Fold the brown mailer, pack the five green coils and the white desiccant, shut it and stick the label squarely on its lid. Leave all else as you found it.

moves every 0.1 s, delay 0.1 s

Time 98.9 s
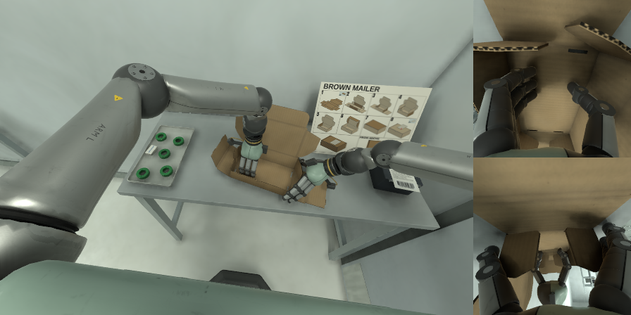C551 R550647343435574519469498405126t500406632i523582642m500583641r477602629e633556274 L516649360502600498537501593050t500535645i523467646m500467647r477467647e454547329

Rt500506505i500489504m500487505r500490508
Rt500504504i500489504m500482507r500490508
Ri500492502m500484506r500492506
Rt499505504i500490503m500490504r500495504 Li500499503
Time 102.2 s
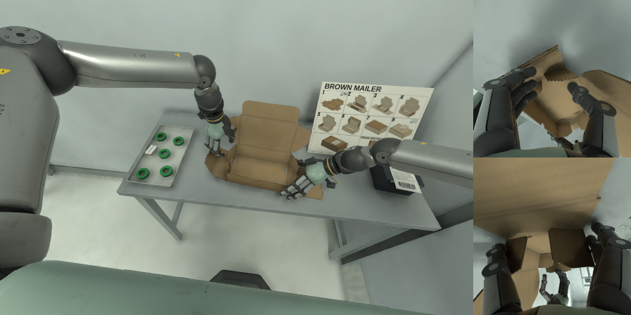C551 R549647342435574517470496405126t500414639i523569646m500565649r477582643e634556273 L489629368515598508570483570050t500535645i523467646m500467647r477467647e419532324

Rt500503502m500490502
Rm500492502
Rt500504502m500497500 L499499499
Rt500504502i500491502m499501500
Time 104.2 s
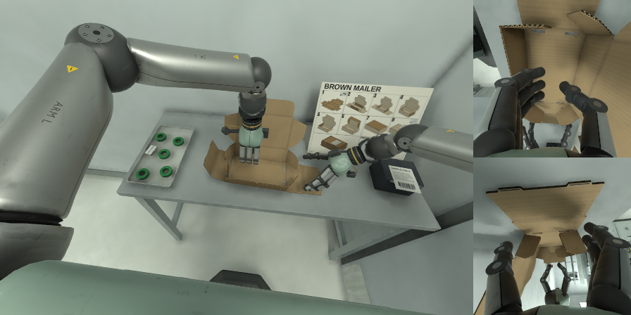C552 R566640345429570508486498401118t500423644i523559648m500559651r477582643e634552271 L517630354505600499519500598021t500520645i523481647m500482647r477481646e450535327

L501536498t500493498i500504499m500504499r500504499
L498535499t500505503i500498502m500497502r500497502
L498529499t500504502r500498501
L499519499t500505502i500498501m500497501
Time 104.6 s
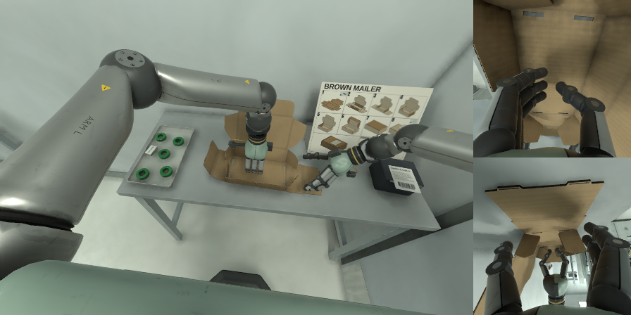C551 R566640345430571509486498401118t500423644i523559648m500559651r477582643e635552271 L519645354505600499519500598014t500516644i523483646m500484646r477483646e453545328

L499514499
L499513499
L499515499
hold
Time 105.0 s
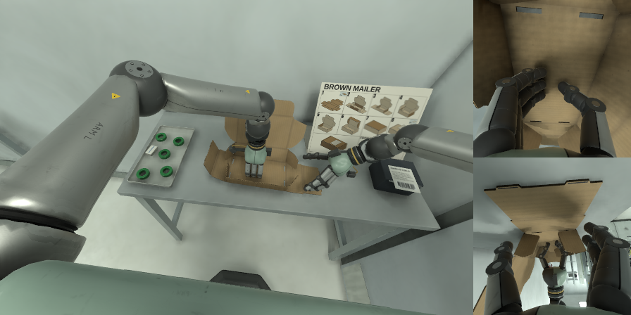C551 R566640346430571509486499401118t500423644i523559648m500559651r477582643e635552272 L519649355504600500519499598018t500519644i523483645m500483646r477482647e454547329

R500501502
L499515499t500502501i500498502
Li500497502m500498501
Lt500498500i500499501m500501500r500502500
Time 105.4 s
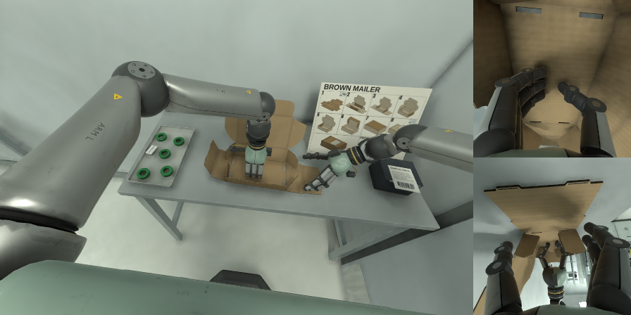C551 R566640346430571509486499401118t500423644i523559648m500559651r477582643e635552273 L519649355504600500519500598018t500518644i523482645m500482646r477482646e455546329

Lt500494498i500501500m500503500r500504499
R500499501 Lt500491497i500503500m500504499r500506498
Lt500490497i500504500m500505499
Lt500490497i500505500m500506499r500505499
Li500503501
Lt500498500m500503501r500501501
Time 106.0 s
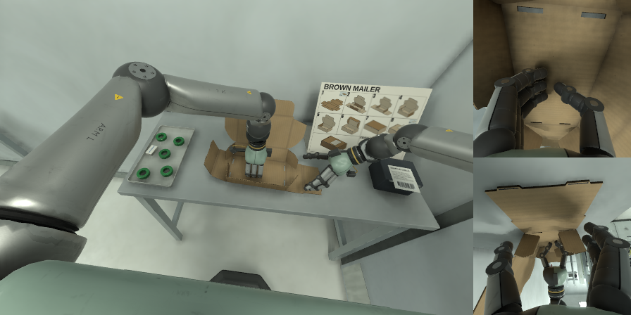C551 R566640346430571509486499401118t500423644i523559648m500559651r477582643e635552273 L519650354504600498519501598007t500510641i523485643m500485644r477488644e455547329

Rt500494497i500494500m500512496r500507496 Lt500504502i500500503m500500502r500498502
Rt500487492i500481502m500519494r500516490 Lt500512504i500495504m500495503r500492502
Rt500484490m500519494r500516489 Lt500512504i500495505m500494504r500491503
Rt500487491i500481500m500518492r500513490 Lt500513504i500494505m500494504r500490503
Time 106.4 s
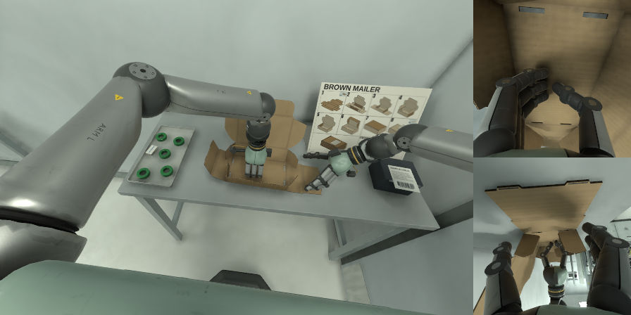C551 R566640346430571509486499401126t500417641i523549649m500571647r477592638e635552273 L519649355504600498519501598008t500511642i523485644m500485644r477487645e455547329

Ri500487499m500518491 Lt500513504r500491503
Ri500491498m500517490r500506495 Lt500512504i500495505m500495504
Ri500493498m500516489r500506495 Lt500512504i500494505m500495504
Rm500514489r500506494 Lm500494503r500494502
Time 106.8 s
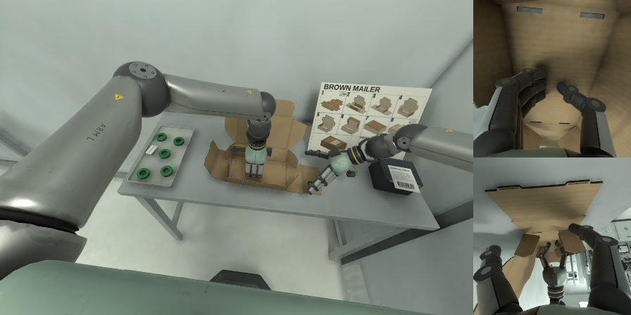C551 R566640346430571509486499401126t500407634i523532648m500594636r477600631e635552273 L519649355504600499519501598017t500518644i523483646m500483646r477481647e455547329

Lt500510503m500494503
Lt500510503i500493504
Rr500504496 Lm500493503
Rr500505495 Li500493504r500497501
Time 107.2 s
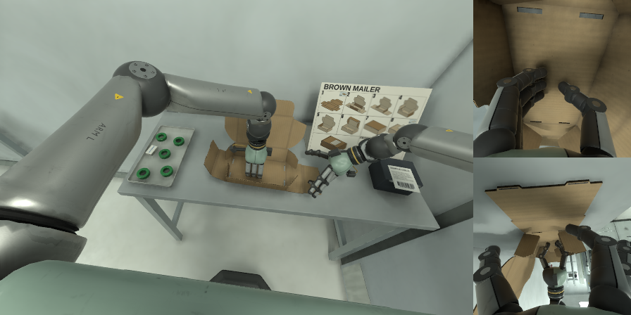C551 R566640346430571509486499401126t500406633i523530647m500603628r477602630e635552273 L519649355503600499519500598019t500520645i523483646m500483647r477480647e455546329

Lr500498501
Rt500512509 Li500492504
Rt500504503 Lm500492502
Rt500498498 Lr500499501
Li500491504
Rt500495496 Lr500500501
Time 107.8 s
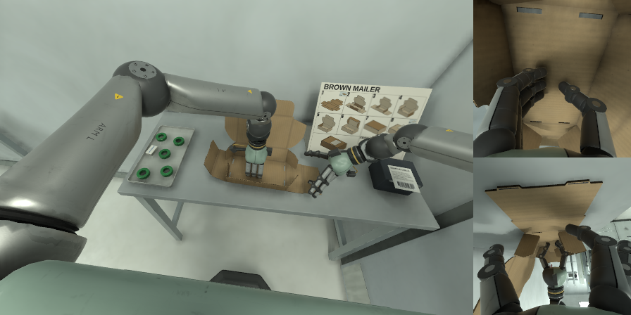C551 R566640346430571509486499401126t500408635i523530647m500603628r477602630e635552273 L519649355503600499519500598019t500520645i523483646m500483647r477480647e455546329

Lm500492502r500501500
Li500491504
hold
Li500490504r500502500
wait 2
Rt500506505i500503500r500502498 Lr500503499
Rt500511508i500507500m500499500r500501499
Ri500513500r500502498 Li500489504r500504499
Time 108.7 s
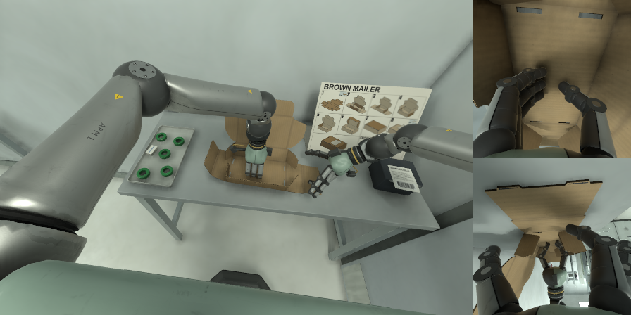C551 R566640346430571509486499401126t500410636i523532647m500603628r477601630e635552273 L519649355503600499519500598020t500520645i523483646m500482647r477482647e455546329

Rt500505503i500518499r500504495 Lr500501500
Rt500499499i500521500
Rt500494495i500523500m500502499r500500499 Lr500499500
Rt500491493i500520500r500500499 Lt500509503i500489504
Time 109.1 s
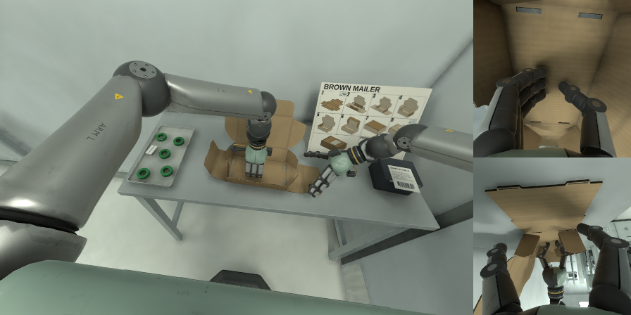C551 R566640346430571509486499401126t500414639i523554647m500601629r477601631e635552272 L519649355503600499519500598020t500520645i523483646m500481647r477483647e455546329

Rt500489491i500519498r500500499
Rt500488490i500521494r500500499
Rt500489490i500524489r500500499 Lt500508502m500494502
Ri500521489r500505495 Li500489504
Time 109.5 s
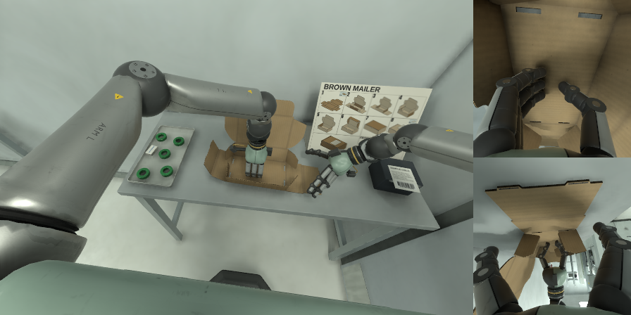C551 R566640346430571509486499401126t500402629i523579643m500603629r477595635e635552272 L519649355503600499519500598020t500519645i523482646m500481647r477482646e455546329

Ri500519489
Ri500513492r500507493
Rt500508508i500492506m500501499 Li500488505
Ri500483510r500506495
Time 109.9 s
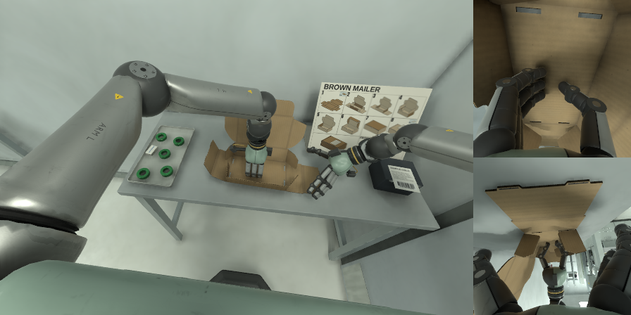C551 R566640346430571509486499401126t500398626i523596633m500603629r477597634e635552272 L519649355503600499519500598021t500520645i523482646m500481646r477482646e455546329

Rr500506495
Ri500482508r500506494 Lm500495502
Ri500482507r500503497 Lt500507502
Ri500481506r500502498
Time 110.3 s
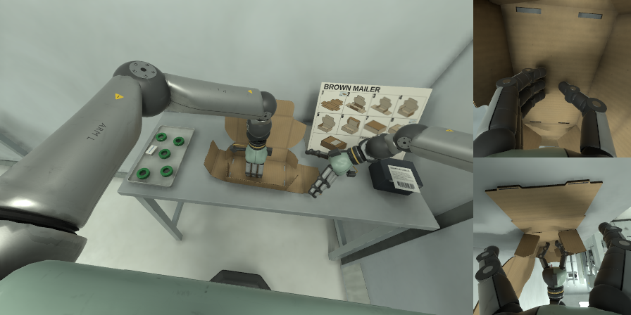C551 R566640346430571509486499401126t500406633i523573645m500604628r477601630e635552272 L519649355503600499519500598021t500520645i523482646m500481647r477482646e455546329

Ri500481505r500504497
Ri500481503 Li500487505
Ri500482502r500502498
Ri500486501r500499500
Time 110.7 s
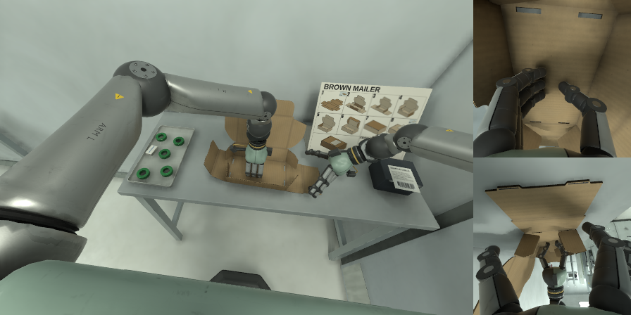C551 R566640346430571509486499401126t500406633i523551650m500604628r477604628e635552272 L519649355503600499519500598021t500520645i523482646m500481647r477482646e455546329

Ri500489500r500499501
Ri500492499 Lm500496502
Ri500493498 Lt500506502
R495502501i500494498
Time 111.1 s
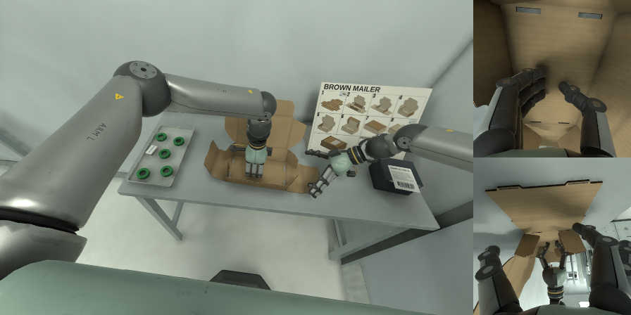C551 R566640346430571509486499401126t500406634i523539650m500604628r477603629e635552272 L519649355503600499519500598021t500520645i523482646m500481647r477482646e455546329

R486506503499499500500i500494498
R478509505498498500500i500494498 Li500486505
R476509506
R478507505499499500500
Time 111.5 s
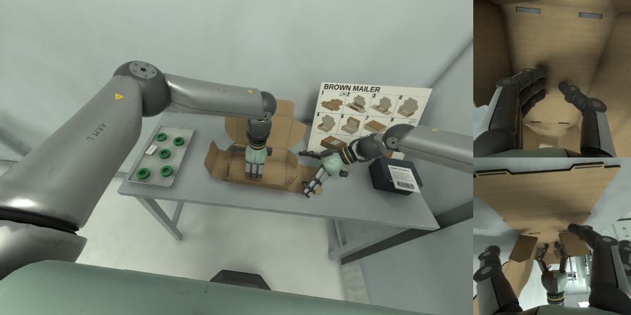C551 R558643348430571506488497401126t500407634i523532647m500604628r477603629e631554278 L519649355503600499519500598020t500520645i523482646m500481647r477482646e455546329

R482505503i500499499
R485504503 Lm500497502
R489502504500502500500 Lt500505502
R491501504
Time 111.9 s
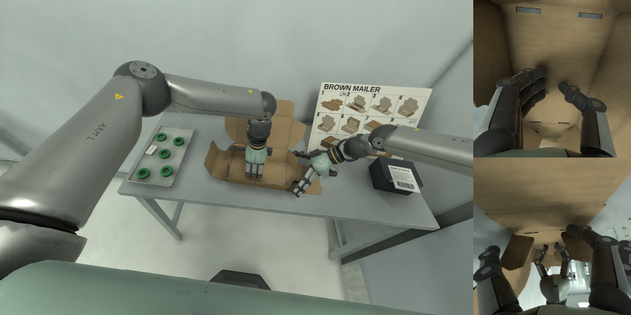C551 R552645349429571506487496401126t500407634i523531646m500604628r477603629e629556281 L519649355503600499519500598020t500520645i523482646m500481647r477482646e455546329

R494500505500502500500 Li500486506
R495500505500502500500
R495501505 Li500485506
R495501504i500500501 Lt500505502m500497502
